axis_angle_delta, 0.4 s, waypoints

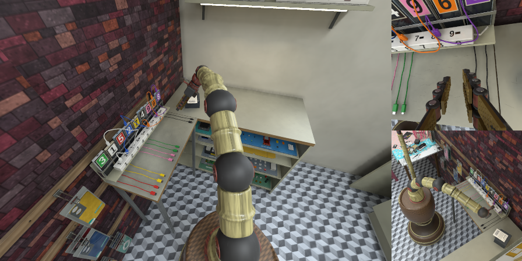R 791 -229 142, 26 48 -84, 64 -73 -23, 22. Base. Camera 47 141 766, 58 -39 -72, -56 -83 0

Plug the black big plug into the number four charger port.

position: -3.8 -5.0 -3.6; rotation: -0.87 0.50 0.01 27.4
base: 0.0 0.0 0.0
